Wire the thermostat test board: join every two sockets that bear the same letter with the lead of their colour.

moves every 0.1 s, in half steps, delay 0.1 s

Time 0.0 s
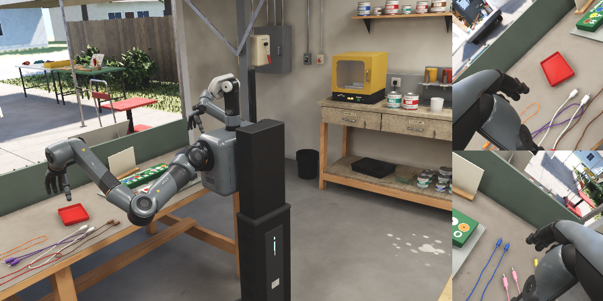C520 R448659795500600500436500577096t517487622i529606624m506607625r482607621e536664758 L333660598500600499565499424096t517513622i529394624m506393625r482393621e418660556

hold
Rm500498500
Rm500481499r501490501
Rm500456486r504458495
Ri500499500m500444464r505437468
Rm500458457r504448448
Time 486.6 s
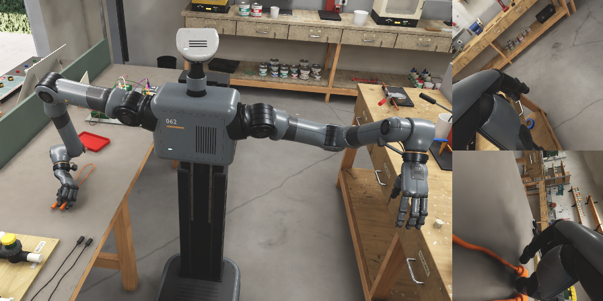C534 R350761523477572434583479448009t515529623i525565625m506544575r487540566e355645546 L631676442500600501512499599096t517513622i529394623m506393625r482393621e605676533

Rt502500500
hold
hold
hold
R500506500t501501500
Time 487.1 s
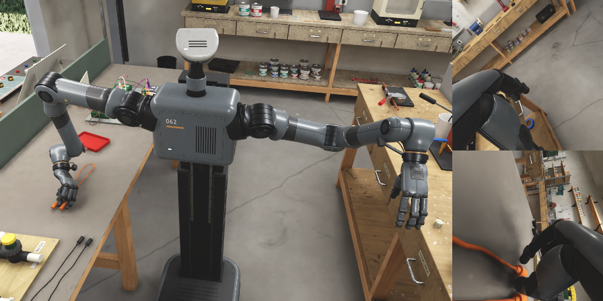C534 R350761522477572434583479448009t516529623i525565625m506544575r487540566e355645546 L631676442500600501512499599096t517513622i529394623m506393625r482393621e605676533

R500512500t501505500i500496500
R500514500t501504500
R500514497501500498500t502504500i499496500
Rt502505500i499495500
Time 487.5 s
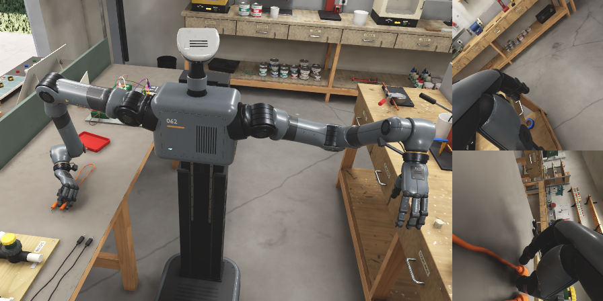C534 R350762523477571434583479448005t515531623i525563625m506544575r487540566e355646547 L632676442500600501512499599096t517513622i529394623m506393625r482393621e605676533

hold
Rt502500500i500499500
Rt502506498i499493497m500500499
Rt503512496i499487495m500500497r500500497
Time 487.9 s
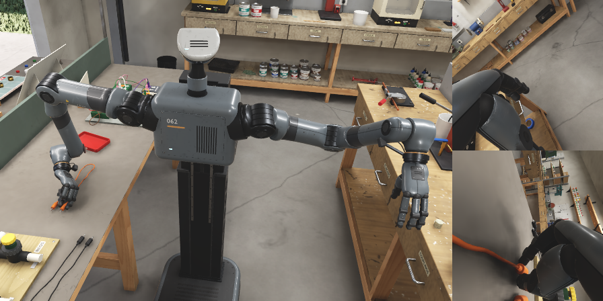C534 R350761523478571434583478448003t515534624i525561625m506544575r487540566e355646547 L632677442500600501512499599096t517513622i529394623m506393625r482393621e605676533

R496510499t503517494i498482493
R494486501m500500497r500500497
R496458505506498502500m500500497r500500497
R509434524522490497500t504512496i499486494m500500497r500500497
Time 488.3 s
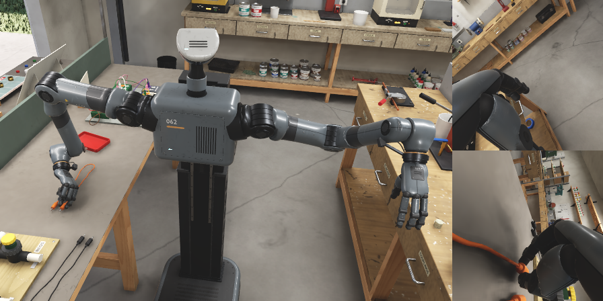C534 R350759523478572434583479448000t515537622i525560625m506544571r487540563e355645546 L631676442501600501512499599096t517513622i529394623m506393625r482393621e605676533

R525428546539480491500t504510497i499488495m500500497r500500497
R533442559550472487500t504508497i499489496m500500497r500500497
R536462569555468486500t504510497i499488496m500500497
R541472583553462489500t504512496i499486495m500500497r500501498
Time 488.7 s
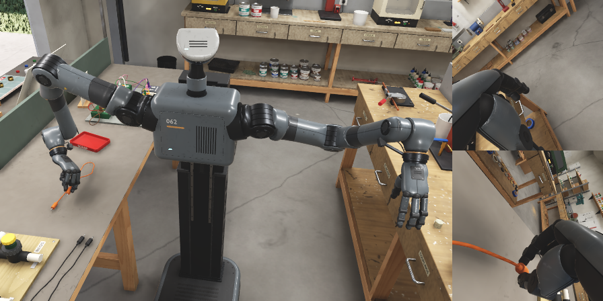C534 R356747534491589456589488457000t515536622i525560624m506544568r487540559e359626540 L632676442500600501512499599096t517513622i529394623m506393625r482393621e605676533

R545472593550458493500t504514495i499484494m500500497r500501498
R552468604547454497500t504515495i499483493
R557466607543452502500m500501498r500501499
R562466608541452505500
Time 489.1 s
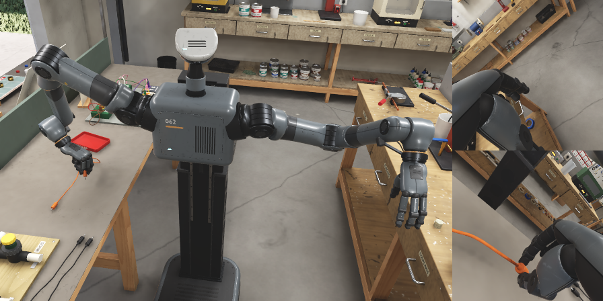C534 R366741555502599489599496484000t515536622i525560624m506544564r487541557e365616533 L631676442501600501512499599096t517513622i529394623m506393625r482393621e605676533

R563466609537452507500
R562468611534452511500
R559470611532452511500
R561468613529452514500
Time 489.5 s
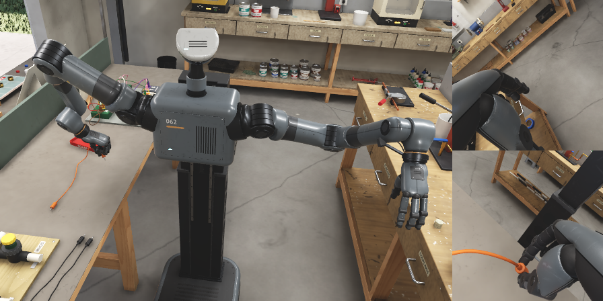C534 R379734579493599514598504519000t515536622i525560624m506545563r487542557e371609526 L631676442501600501512499599096t517513622i529394623m506393625r482393621e605676533

R562468614526454515500
R558470600522460514500e508484553
R550476587518464513500
R546480582515466514500e502498571
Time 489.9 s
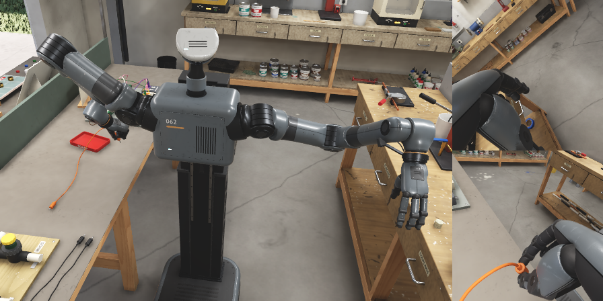C534 R390727602476594526586509550000t515536622i525560624m506545563r487542557e373606530 L631676442500600501512499599096t517513622i529394623m506393625r482393621e605676533

R546480582515468514500e489518562
R543480577513470512500e467544545
R533482562510476510500e450566523
R522488544506482505500e451566509
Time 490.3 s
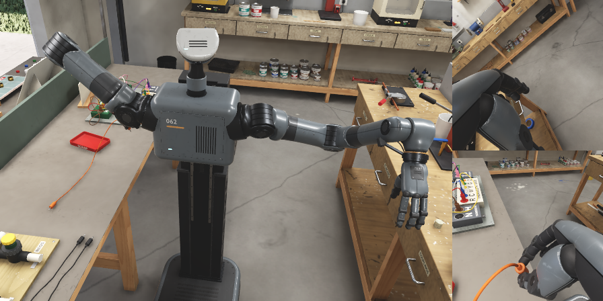C534 R398723618460588526571512569000t515536622i525560624m506545563r487542557e371609543 L631676442500600501512499599096t517513622i529394623m506393625r482393621e605676533

R510494523503492502500t504513496i499486495r500501499
R504498508502498501500t503507498i499491497
Rt503505499i499493498
hold
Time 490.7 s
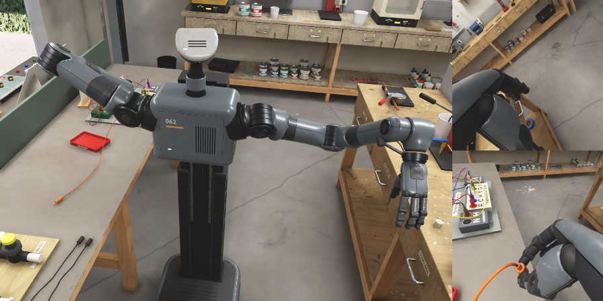C534 R400722622457587525567512573001t515536623i525560625m506545563r486543556e365618545 L631676442501600501512499599096t517513622i529394623m506393625r482393621e605676533

hold
hold
B499500500
B494500500
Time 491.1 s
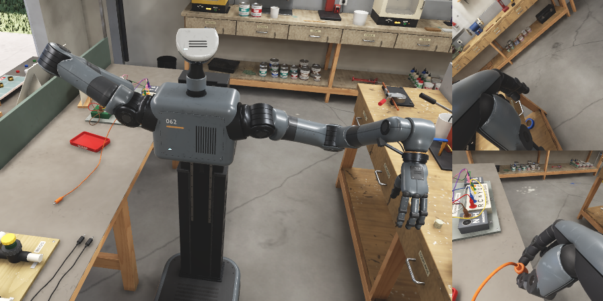C534 R400722622457586525567512573001t516535623i525560625m506545563r486543556e365618545 L631676442501600501512499599096t517513622i529394623m506393625r482393621e605676533

B485500500
B475500500
B465500501
B457500501
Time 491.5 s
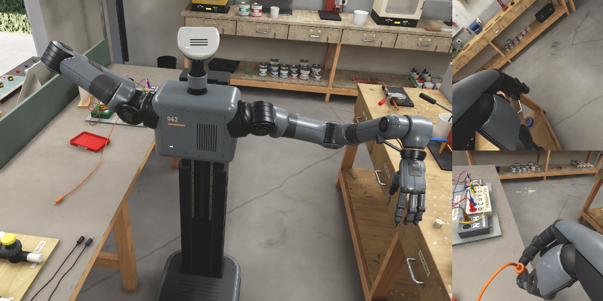C534 R401722629457586526567512573002t516535623i525560625m506545563r486543556e365618550 L632677449501600501512499599096t517513622i529394623m506393625r482393621e606676539

R501502506 B449500501
B443500501
B438500501
B435500501
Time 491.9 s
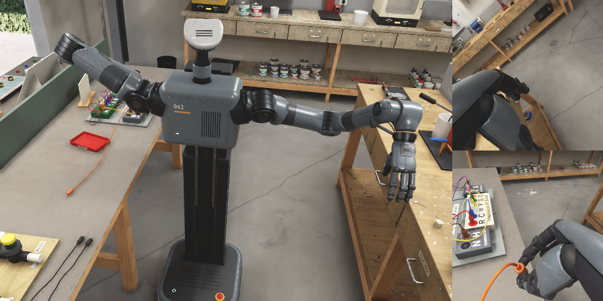C534 R404722652457586525567512574002t516535623i525560625m506545563r486543556e368618571 L635676472501600501512499599096t517513622i529394623m506393625r482393621e608676560

B432500501
B430500501
B430500501
B432500501
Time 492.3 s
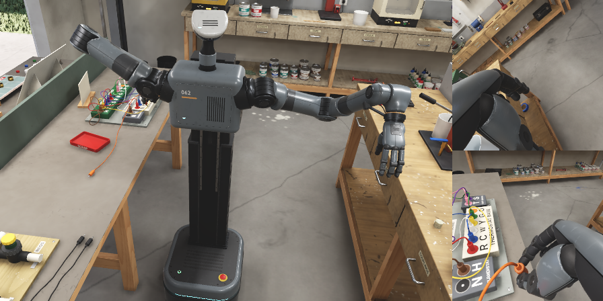C534 R407722681457587525566512574002t516535623i525560625m506545563r486543556e371618600 L639676502500600501511499599096t517513622i529394623m506393625r482393621e612676589

B436500501
B440500501
B445500501
B452500501
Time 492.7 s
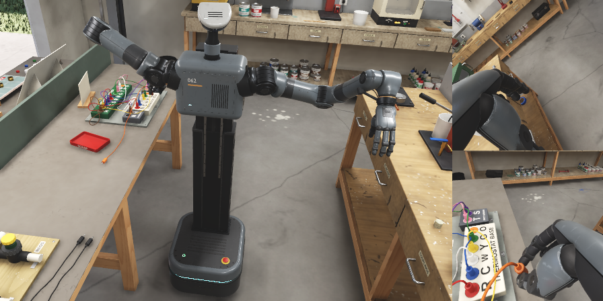C534 R410722708456587525566512574002t516535623i525560625m506545563r486543556e374618627 L642676530500600500511500599096t517513622i529394623m506393625r482393621e615676617

B460500500
B468500500
B477500500
B487500500
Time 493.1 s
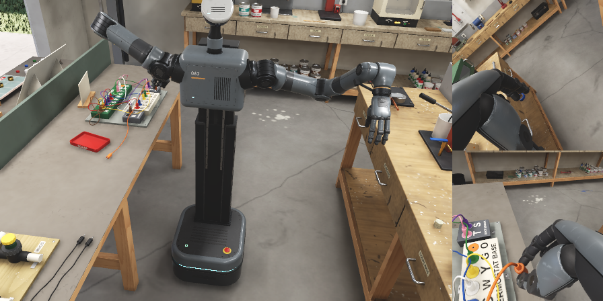C534 R412722725456587525566512574002t516535623i525560625m506545563r486543556e377618645 L644676547500600500511500599096t517513622i529394623m506393625r482393621e617676636

hold
hold
hold
hold
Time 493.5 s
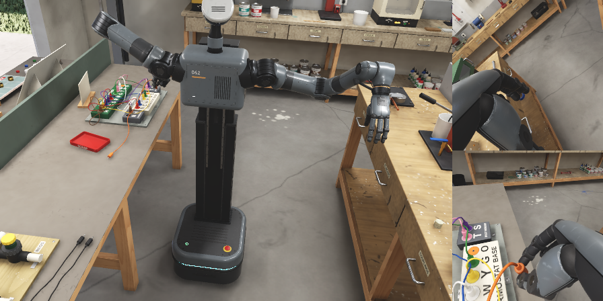C534 R412722726456587525566512574002t516535623i525560625m506545563r486543556e377618648 L645676548500600501511499599096t517513622i529394623m506393625r482393621e617676639

hold
hold
hold
hold
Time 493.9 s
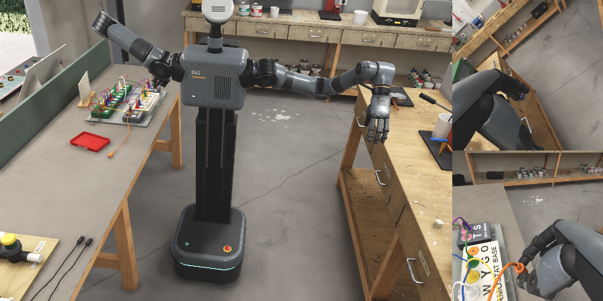C534 R412722726456587525566512574002t516535623i525560625m506545563r486543556e377618648 L645676549500600501511499599096t517513622i529394623m506393625r482393621e618676639

R493502522502490504500
R485506554506480509500
R475510586508470513500
R467514608507462518500t501508498e473642570
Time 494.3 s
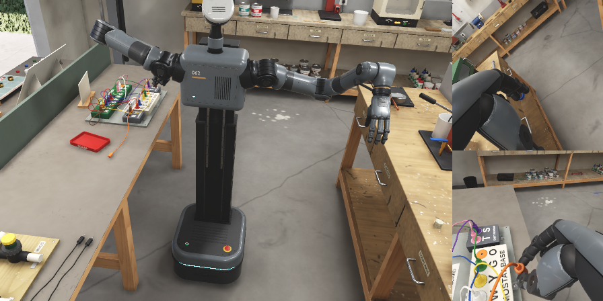C534 R410723733450584522558513580002t516535623i525560625m506545563r486543556e373627650 L645677548500600501511499599096t517513622i529394623m506393625r482393621e618676639

R467516615506458519500t501510497i499490496e503618597
R470516620504456521500t502511497i499489496e530594617
R470524614502458521500t503513496i499487495
R468532603501462518500t504515495i499486494
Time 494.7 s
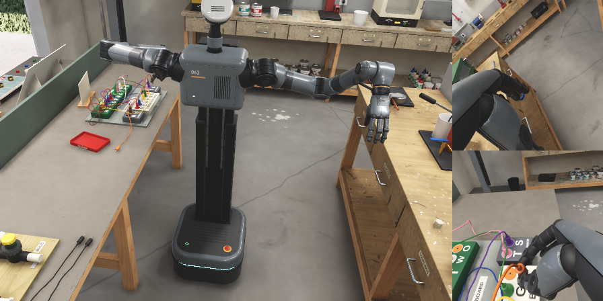C534 R402727757434575507529517594001t515535623i525559625m506545563r486543556e372652669 L644676548500600501511499599096t517513622i529394623m506393625r482393621e617676639

R476552569502474514500t504516494i499484493
R485568534502488507500
R490562510
R494546501502500501500
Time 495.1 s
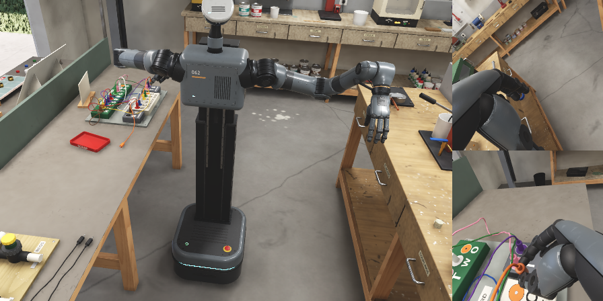C534 R399738770428570496512519598000t515536622i525559624m506545563r486543556e382667684 L644676548500600501511499599096t517513622i529394623m506393625r482393621e618676639

R500524500t504512496i499486495
Rt503507498i499492497
Rt503505499i499494498
R498500499
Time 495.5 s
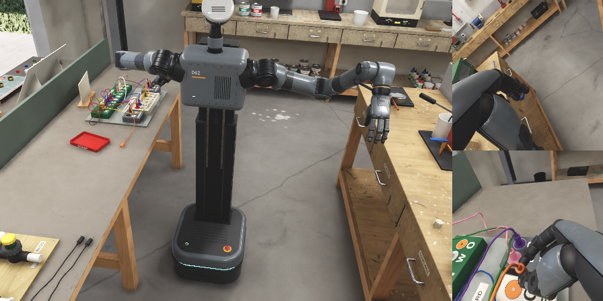C534 R399742770428569496512518598000t515536623i525560625m506545563r486543556e383670685 L645676548500600501511499599096t517513622i529394623m506393625r482393621e618676639

hold
hold
hold
R498498499
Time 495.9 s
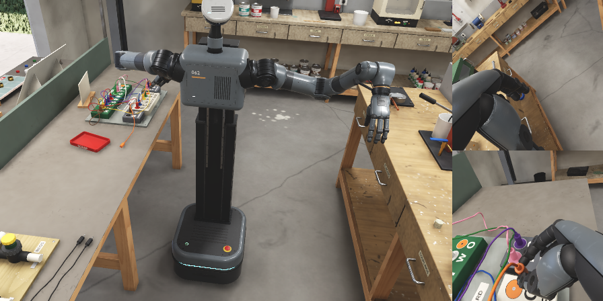C534 R398743770428569496512518598001t516535623i525560625m506545563r486543556e383670685 L644676548500600501511499599096t517513622i529394623m506393625r482393621e617676639

hold
hold
hold
R497502500
R494504498496500499500
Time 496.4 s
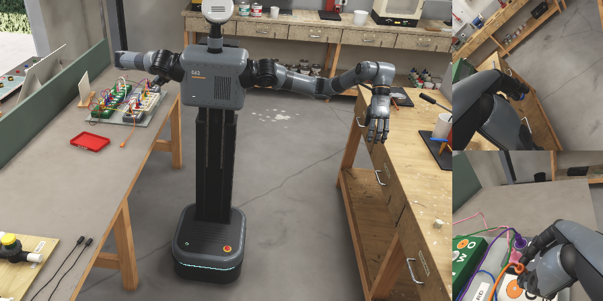C534 R398742769428569496512518598001t516535623i525560625m506545563r486543556e383670684 L645676548500600501511499599096t517513622i529394623m506393625r482393621e617676639

R492504497493500500500
R491502496493500500500
R492504494494500501500
R492504494494500501500
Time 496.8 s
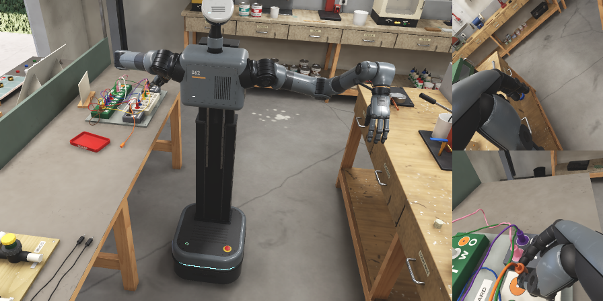C534 R396743769428569493512522597001t516535623i525560625m506545563r486543556e383669684 L645676548500600501511499599096t517513622i529394623m506393625r482393621e617676639

R494504495493500500500
R492504497493500500500
R491504496494500498500
R491504496494500498500
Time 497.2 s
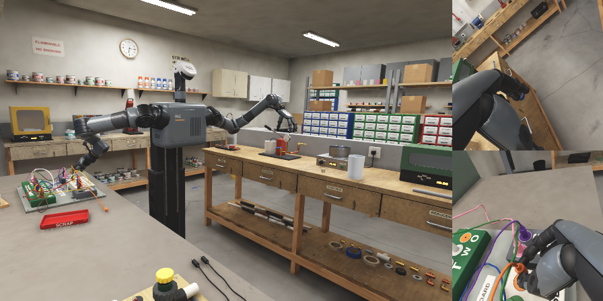C510 R270607636460569439436527572001t516535623i525560625m506545563r486543556e325532572 L599539681500600501432499573096t517513622i529394623m506393625r482393621e513538720

R497504490496500496500
R497504490496500496500
R497504492496500496500
R498506496
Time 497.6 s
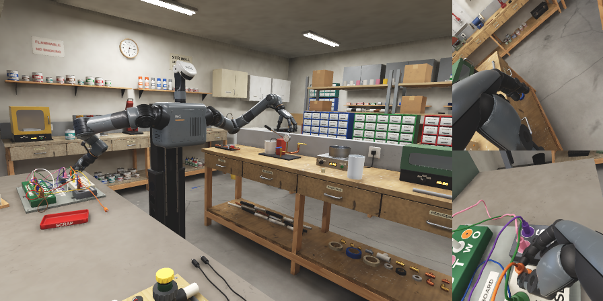C510 R269607634463568437437531571001t516535623i525560625m506545563r486543556e325531571 L599539681500600501432499573096t517513622i529394623m506393625r482393621e513538720

R500508500
R500508500
R500508500
R500506500
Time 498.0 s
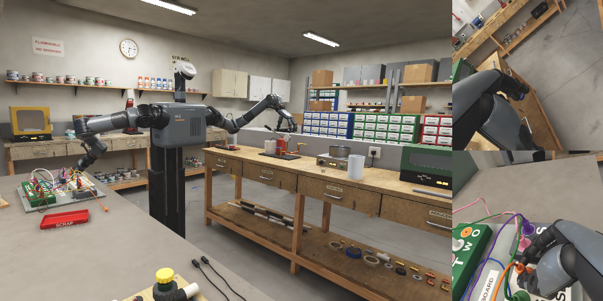C510 R269609634463568437437532571001t516535623i525560625m506545563r486543556e325532572 L599539681500600501432499573096t517513622i529394623m506393625r482393621e513538720

R502506500
R500500500t502510497i499491497
hold
Rt503510497
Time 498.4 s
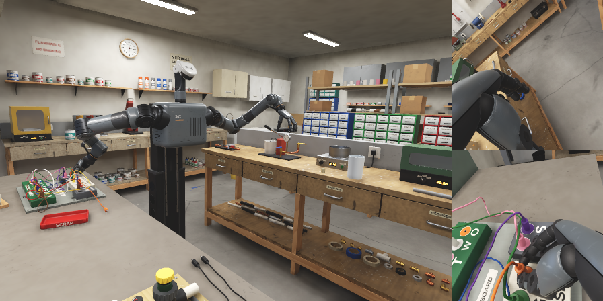C510 R269609634463568437437532571001t516535623i525560624m506545563r486543556e325532572 L599539681500600501432499573096t517513622i529394623m506393625r482393621e513538720

hold
hold
hold
R500500498t502507498i499493498
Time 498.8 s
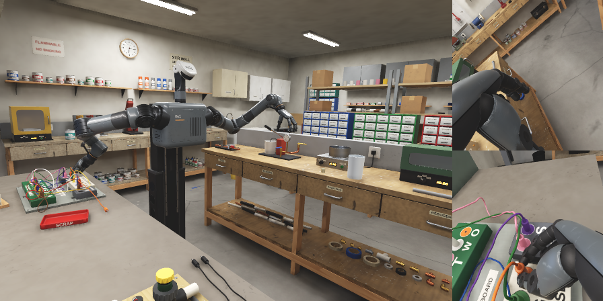C510 R269609634463568437437532571001t516535623i525560625m506545563r486543556e325532572 L599539681500600501432499573096t517513622i529394623m506393625r482393621e513538720

R500502498
R500504498
R500506500
R500506500
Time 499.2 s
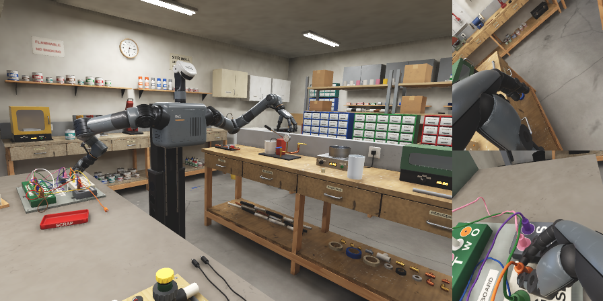C510 R269609634463568437437532571001t516535623i525560625m506545563r486543556e325532572 L599539681500600501432499573096t517513622i529394623m506393625r482393621e513538720

R500506498
R500508498t502509498i499491497
R500508498t502511497i499489496
R500510498t502513496i499487495
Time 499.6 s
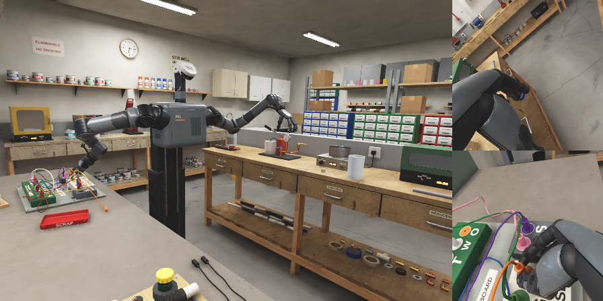C510 R269610634463568437437532571001t517535623i525560625m506545563r486543556e325532572 L599539681500600501432499573096t517513622i529394623m506393625r482393621e513538720

R498510496t502515495i499486495
R498512496t503517494i499484494
R500514496
Rt503517494
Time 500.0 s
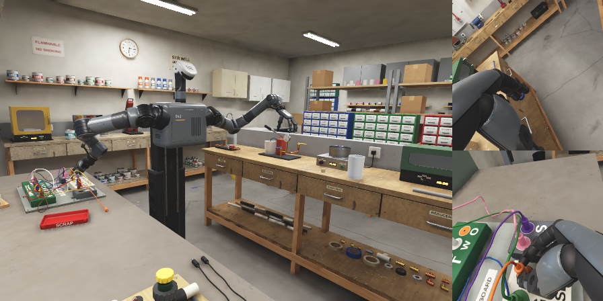C510 R269611634463568437437532571000t516535623i525559625m506545563r486543556e325533573 L600539681500600501432499573096t517513622i529394623m506393625r482393621e513538720

hold
hold
R498502500500500500500
hold
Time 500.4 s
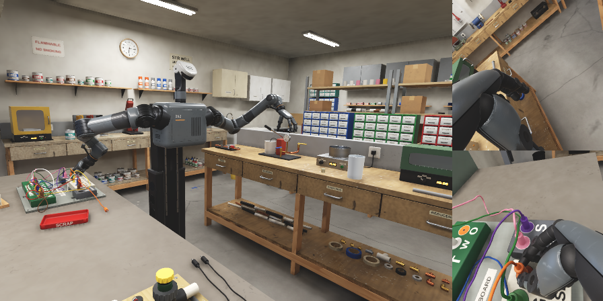C510 R269611634463568437437532571000t516536623i525559625m506545563r486543556e325533573 L600539681500600501432499573096t517513622i529394623m506393625r482393621e513538720

hold
hold
hold
R500500500
hold
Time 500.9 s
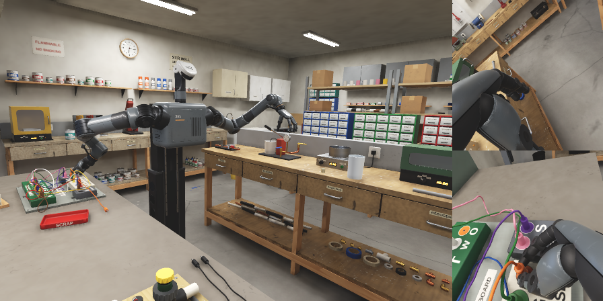C510 R269611634462568437437532571000t515536623i525559625m506545563r486543556e325533573 L599539681500600501432499573096t517513622i529394623m506393625r482393621e513538720

hold
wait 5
Rt503513496i499488496
R498504498t501504499i500496499
R498508496500500498500t500499500i500501500
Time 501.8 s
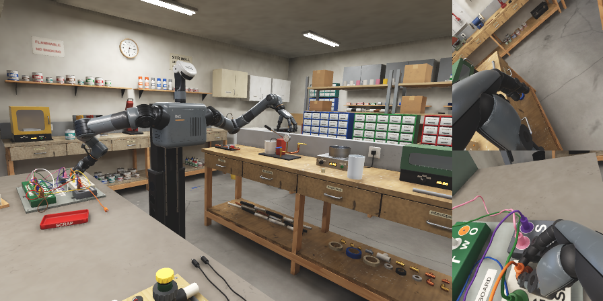C510 R269611634463568437437532571000t515536623i525559625m506545563r486543556e325533573 L599539681500600501432499573096t517513622i529394623m506393625r482393621e513538720

Rt500499500i500501500
Rt500498500i500502500
Rt500498500i500502500
R500502498
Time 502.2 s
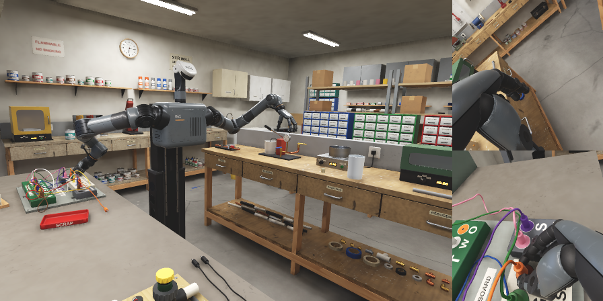C510 R269612634463568436437532571004t515533623i525561625m506545563r486543556e325533573 L599539681500600501432499573096t517513622i529394623m506393625r482393621e513538720

hold
Rt501499500m500499503r500499503
Rt501499500m500499504
R498498500502500502500r500499503
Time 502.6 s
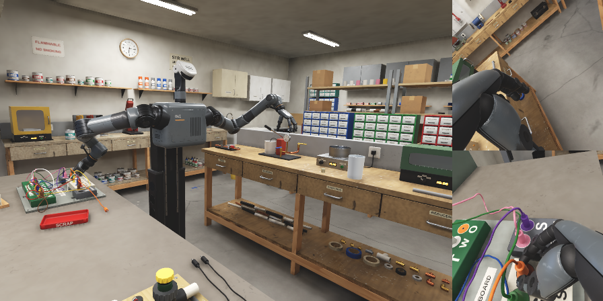C510 R269612633463568436437532571005t515532623i525563625m506545565r487542557e325533573 L599539681500600501432499573096t517513622i529394623m506393625r482393621e513538720

R498488498504500506500t500499500m500500503r500499502
R500478498509500511500t500499500m500499504r500499505
R500472498511500515500t501499500m500500505r500499505
R500474498509500513500m500500505r500499505
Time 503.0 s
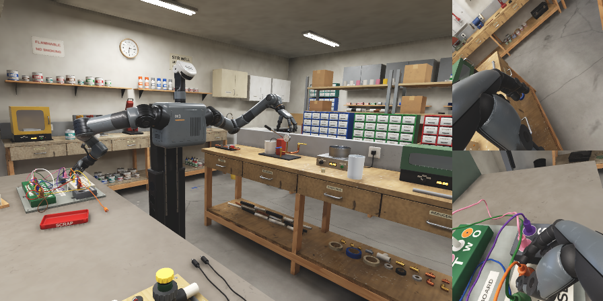C510 R269609633459569440435525572006t516531623i525563625m506544570r487541562e325532571 L599539681500600501432499573096t517513622i529394623m506393625r482393621e513538720

R500484498507500510500m500500504r500500503
R500496498502500504500r500500502
hold
R500500500r500500501
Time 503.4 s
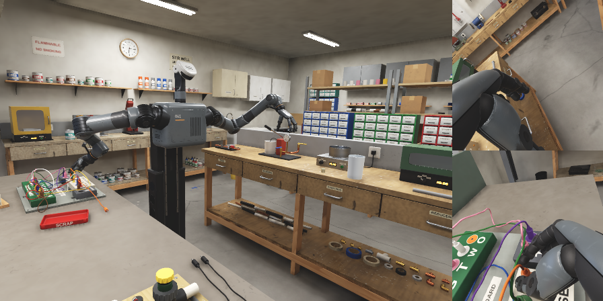C510 R269606633455569442434519573006t517530623i525563625m506544574r487540566e326530568 L599539681500600501432499573096t517513622i529394623m506393625r482393621e513538720

Rt500501501i500497500
R500500502t500504501i499495500
R498502502t500504500i499494500
R498502502t500506500i499494500
R500502502t500506500i499494500
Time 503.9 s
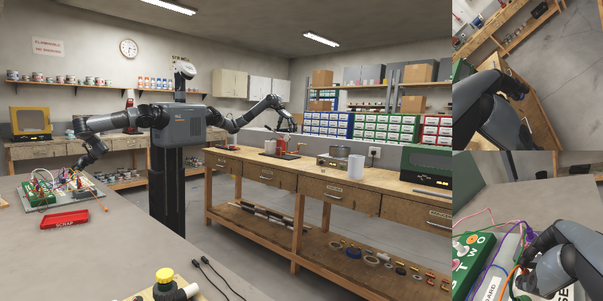C510 R269606633456568442434519573002t517533624i525558625m506544574r487540566e325530569 L599539681500600501432499573096t517513622i529394623m506393625r482393621e513538720

R500502500t500503500i499494500
R500504500t501503498i500496498
R500508500t501508497i500492496m500500498r500500498
R500514500t501510496i499492496m500500497r500500497
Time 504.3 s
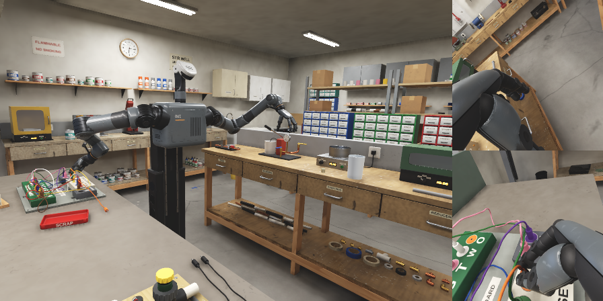C510 R269607633455568442434519573000t517535624i524554626m506544574r487540567e325531569 L599539681500600501432499573096t517513622i529394623m506393625r482393621e513538720

R500516500t500512496i499491496
R500520498t500512496i499490496m500500497r500500497
R500524498t500513496i499489495m500500497r500500497
R500528498t500514496i499488495m500500497
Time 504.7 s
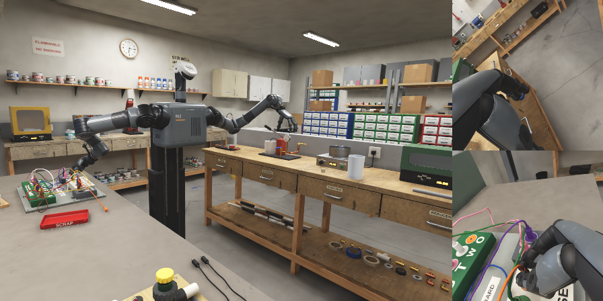C510 R269607633455568442434518573000t518535623i524553624m506544571r487540563e325531570 L600539681500600501432499573096t517513622i529394623m506393625r482393621e513538720

R500530498m500500497r500500497
R500534498
R500532498m500500497r500501497
R502536498
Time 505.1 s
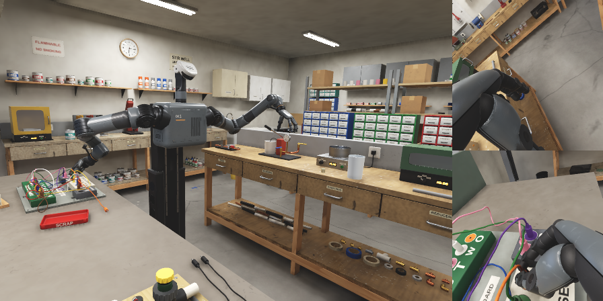C510 R268609633455568442434518573000t519534624i524552624m506544567r487541560e326532570 L600539681500600501432499573096t517513622i529394623m506393625r482393621e513538720

R502540498
R502544498m500501498r500501498
R492506501500500498500
R492506501
